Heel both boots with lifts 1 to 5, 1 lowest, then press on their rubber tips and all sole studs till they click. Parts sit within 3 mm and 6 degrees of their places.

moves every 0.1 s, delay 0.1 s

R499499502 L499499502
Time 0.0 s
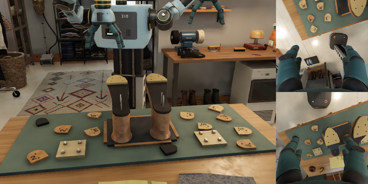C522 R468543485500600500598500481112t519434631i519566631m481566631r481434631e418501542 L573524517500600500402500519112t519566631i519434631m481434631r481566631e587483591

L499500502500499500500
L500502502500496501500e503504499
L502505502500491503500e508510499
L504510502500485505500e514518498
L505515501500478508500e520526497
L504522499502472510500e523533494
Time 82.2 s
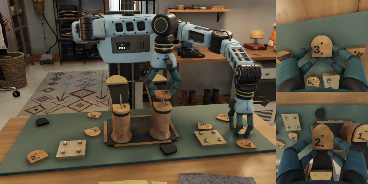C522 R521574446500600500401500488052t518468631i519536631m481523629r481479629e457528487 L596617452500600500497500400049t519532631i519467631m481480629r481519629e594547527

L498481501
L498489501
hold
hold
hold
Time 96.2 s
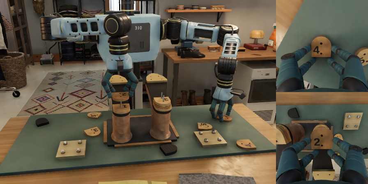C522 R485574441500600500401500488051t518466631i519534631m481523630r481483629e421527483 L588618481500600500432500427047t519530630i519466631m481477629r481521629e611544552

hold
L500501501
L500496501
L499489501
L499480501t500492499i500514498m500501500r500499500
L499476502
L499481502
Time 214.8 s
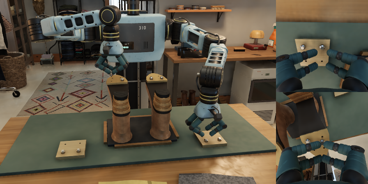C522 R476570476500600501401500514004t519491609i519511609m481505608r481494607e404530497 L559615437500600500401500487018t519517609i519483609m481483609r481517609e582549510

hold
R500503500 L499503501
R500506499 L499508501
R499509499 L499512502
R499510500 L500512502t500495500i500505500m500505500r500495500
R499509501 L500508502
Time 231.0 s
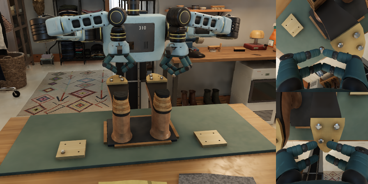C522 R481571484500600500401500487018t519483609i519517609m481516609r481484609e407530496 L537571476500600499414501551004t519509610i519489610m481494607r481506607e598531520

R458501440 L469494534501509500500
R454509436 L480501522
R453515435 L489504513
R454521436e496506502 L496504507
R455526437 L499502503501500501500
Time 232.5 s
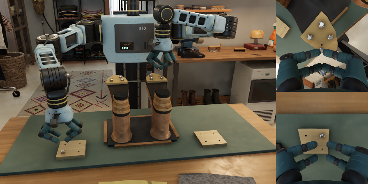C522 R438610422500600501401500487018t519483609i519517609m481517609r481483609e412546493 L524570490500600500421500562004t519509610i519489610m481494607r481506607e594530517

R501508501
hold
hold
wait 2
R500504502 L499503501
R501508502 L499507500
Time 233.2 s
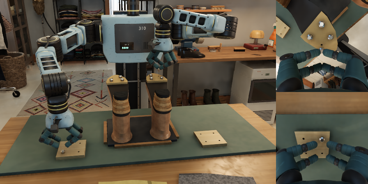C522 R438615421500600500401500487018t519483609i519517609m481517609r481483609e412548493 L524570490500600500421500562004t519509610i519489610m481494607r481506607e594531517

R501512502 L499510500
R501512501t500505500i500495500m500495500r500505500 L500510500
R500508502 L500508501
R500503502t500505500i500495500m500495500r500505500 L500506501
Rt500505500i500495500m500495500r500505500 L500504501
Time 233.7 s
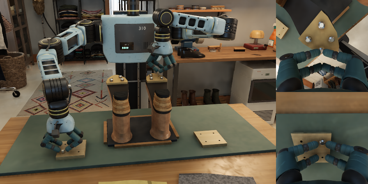C522 R438619421500600500401500487012t519486609i519514609m481514609r481486609e413550493 L524573489500600500421500562004t519509610i519489610m481494607r481506607e594532517

Rt500505500i500495500m500495500r500505500 L501503501
Rt500499500i500501500m500495500r500505500 L501502501
Rm500495500r500505500
Rt500502499i500498498m500499499r500501499
Rt500505498i500494497m500497497r500503497
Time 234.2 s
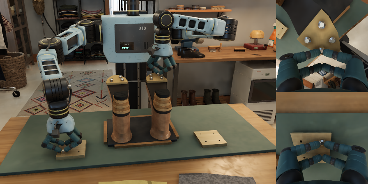C522 R438619421500600500401500487008t519488609i519512609m481507609r481493609e413550493 L524575489500600500421500562004t519509610i519489610m481494607r481506607e594533517

Rm500498497r500502497
hold
R500499501
R500498501
R500497501
R500496501
hold
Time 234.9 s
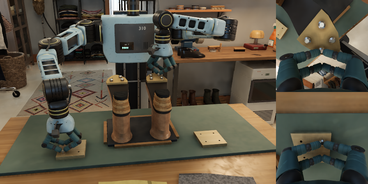C522 R438619421500600500401500487004t519491609i519511609m481506608r481493608e413550493 L524575489500600500421500562004t519509610i519489610m481494607r481506607e595533517

Rt500504498i500494496m500497498r500503498
hold
Rt500504497i500492495m500496497r500504497
hold
R501499502t500505496i500491494m500495496r500506496 L500500501
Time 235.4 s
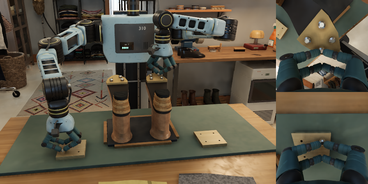C522 R438618421500600500401500487004t519491609i519511609m481506607r481494607e413550493 L524575489500600500421500562004t519509610i519489610m481494607r481506607e595533517

R501497502 L500504501
R500495502 L500509502e500500500
R500488502 L500514502
R501481504 L500517501
R507469512500497500500 L500520501i500510495
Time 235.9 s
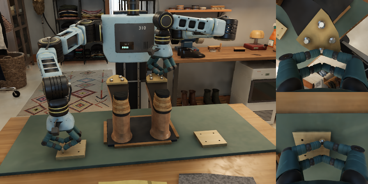C522 R438617421500600500401500487004t519491609i519511609m481506607r481495607e413549493 L524576490499600500421500562004t519509609i519489609m481494607r481506607e595532517

R513459522500492500500 L501519500t500496498i500508497m500504497r500496497
R519450535500486500500 L501513500t500499500i500503500m500501499r500499499
R525447546501481500500 L501505500t500501502i500500502m500499500r500501500
R529446553501477500500 L501498500t500504503i500497503m500497500r500503500
R531447558502475500500 L501493501t500506503i500495503m500495500r500505500
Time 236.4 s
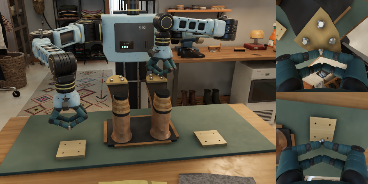C522 R443599432500600499403500474004t519491609i519511609m481506607r481495607e403542497 L524577490498600498421500561005t519509605i519487605m481494607r481507607e596533517

R532449561502474500500 L501493501t500508504i500492504m500492501r500508501
R532451564501474500500 L500492502t500508503i500495502m500493501
R533453566501474500500 L500489502t500503501i500500501m500495501r500505501
R534457567501475500500 L503484501t500505500i500497500m500492501r500508501
R533464564502478500500e506482498 L518479496t500513505i500488506m500484506r500516506
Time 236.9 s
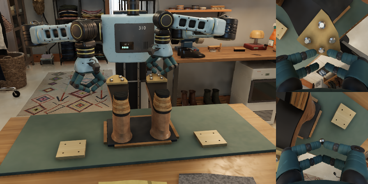C522 R457578457500600498420499441004t519491609i519511609m481506607r481495607e395535502 L524575489499600500421499562020t519518609i519481609m481485608r481515608e595532517

R531473559502481500500 L536476491t500517509i500483509m500481509r500519509
R526485549502487500500 L556476485
R520496538502491500500 L569478482
R513504524 L576482480
R507507512 L577486479
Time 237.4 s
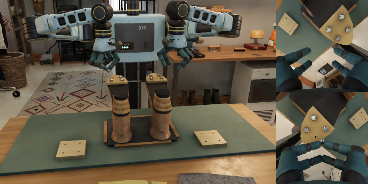C522 R468568479500600499436499423004t519491609i519511609m481506607r481495607e397529501 L537566486499600500421499562051t519534617i519467617m481467617r481533617e603530524

L572491480
R500503502 L565495482
L552499486
L540502490
L525505494
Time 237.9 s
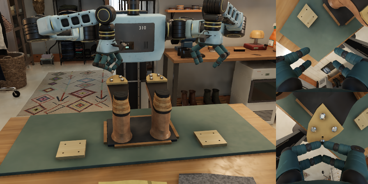C522 R471570483500600500439500421004t519491609i519511609m481506607r481495607e398530501 L567561477498600500421498562054t519535618i519465618m481465618r481535618e612532535

L513506497
hold
hold
hold
hold
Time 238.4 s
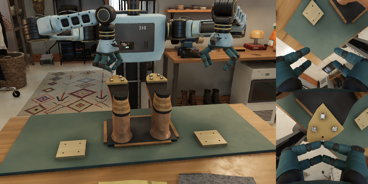C522 R471570483500600500439500421004t519491609i519511609m481506607r481495607e398530501 L576563474499600500421499562054t519535618i519465618m481465618r481535618e613533537

hold
R500503500
R500507500
R500509500
R499510500
R499508501
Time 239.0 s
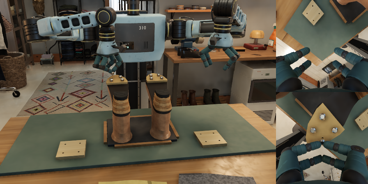C522 R471572483500600500439500421004t519491609i519511609m481506607r481495607e398531501 L576563474500600500421500562054t519535618i519465618m481465618r481535618e613533537

R499507501
R500505501
R500504501
hold
hold
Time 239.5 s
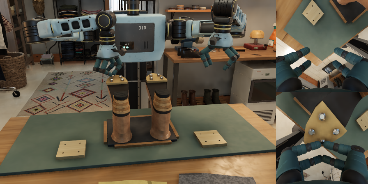C522 R471575483500600500439500421004t519491609i519511609m481506607r481495607e398532501 L576563474500600500421500562054t519535618i519465618m481465618r481535618e613533537

hold
R500504501
R499509501
R499514501
R499518501 L500500501
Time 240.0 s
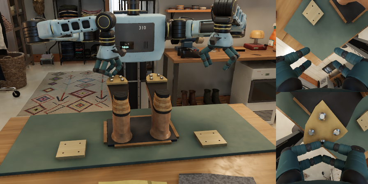C522 R471576483500600500438500421004t519491608i519511608m481506607r481495607e398533501 L576563475500600500421500562054t519535618i519465618m481465618r481535618e613533537

R500519501
R500519501t500504500i500493498m500496498r500504498
R500513500t500501501i500497501m500499499r500501499
R499505500t500498502i500500502m500501500r500499500
R500501498500500500500
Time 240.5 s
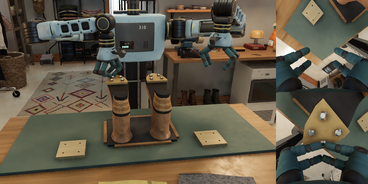C522 R471577483502600498438500421005t519492605i519513605m481506607r481494607e397534501 L576563475499600500421500562054t519535618i519465618m481465618r481535618e613533537

hold
R500501499
Ri500500502
Rt500500502 L500500501
R499501500502500502500t500493503i500507503m500508500r500492500
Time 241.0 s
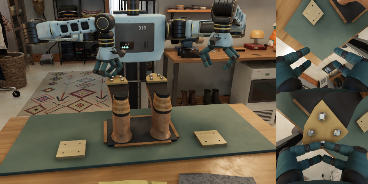C522 R471577483503600497438499421006t519490606i519512606m481507607r481493608e396534502 L576563475500600500421500562054t519535618i519465618m481465618r481535618e613533537

R499498500503500503500t500491504i500509504m500508501r500491501
R499497501503500503500t500490503i500510503m500507501
R499495501502500502500t500496502i500501501m500504501
R499493502t500501500i500498500
R498488502i500496500
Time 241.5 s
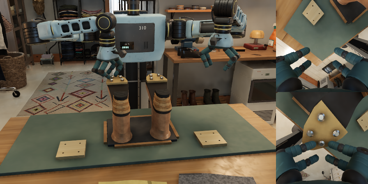C522 R471576482499600501438500421023t519480610i519520609m481515608r481484609e398533501 L577563474500600500421499562054t519535618i519465618m481465618r481535618e613533537

R493482496t500492502i500508502m500511503r500489503
R481476485t500483508i500517508m500519509r500481509
R466474471
R451475461
R444479456m500505502r500495502
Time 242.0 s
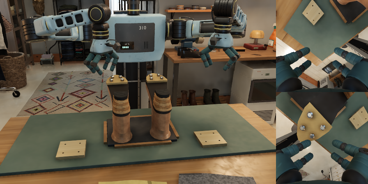C522 R466568478499600501438500421046t519468616i519530615m481530616r481470616e396531502 L577563474499600500421499562054t519535618i519465618m481465618r481535618e613533537

R444484456i500502501
R451491461
R462497469e495497505
R473501478
R484504487
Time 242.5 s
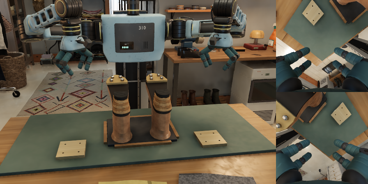C522 R443562459500600502438501421054t519465618i519535618m481535617r481465617e390531508 L576563474500600500421500562054t519535618i519465618m481465618r481535618e613533537

R492505495
R497503499
hold
R500500501
hold
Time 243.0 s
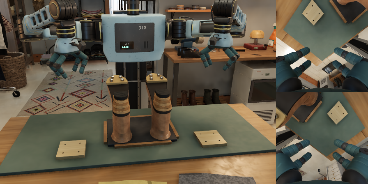C522 R440564457499600501438500421054t519465618i519535618m481535617r481465617e389531508 L576563474500600500421500562054t519535618i519465618m481465618r481535618e613533537

hold
hold
hold
hold
hold
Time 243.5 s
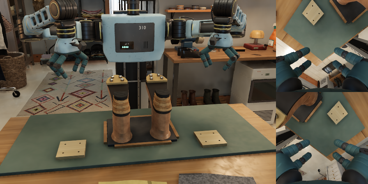C522 R440564457499600501438500421054t519465618i519535618m481535617r481465617e389531508 L576563474500600500421500562054t519535618i519465618m481465618r481535618e613533537

done
